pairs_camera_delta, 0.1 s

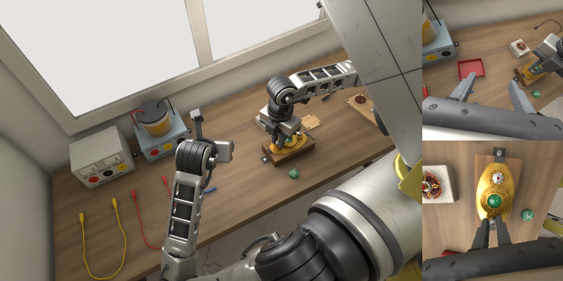R 211 3 825, 16 62 77, 67 50 -54, 15. L 18 14 721, 26 -10 96, 97 5 -25, 66. Base. Camera 737, -16 -62 -77

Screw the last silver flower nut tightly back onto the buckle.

R: position x=-1 y=-3 z=-3 rotation rx=+0.0 ry=-0.1 rz=+0.0 grip=+15 | L: position x=+0 y=+0 z=+0 | base forward=+0 left=+0 turn_left=+0.0
